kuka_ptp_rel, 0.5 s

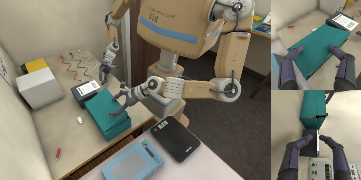R joints 9 46 -67 91 27 18 46, 400 -175 75, 75 65 -10, 16 -2 99, 18, tips 0 -18 146, 0 17 147. L joints 34 25 -45 97 -40 -34 143, 490 56 123, 54 -58 -61, -73 -68 1, 70, tips 0 44 146, 0 -43 146. Torso joints 544. Base. Camera 720 442 674, -49 -50 -71, -72 70 0

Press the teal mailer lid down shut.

R: PTP_REL {A1 -0.03, A2 0.21, A3 0.03, A4 0.19, A5 0.02, A6 -0.02, A7 0.07}
R: GRIP(18.1)
L: PTP_REL {A1 -0.08, A2 0.08, A3 0.03, A4 -0.10, A5 0.08, A6 0.17, A7 -0.15}
L: GRIP(70.5)
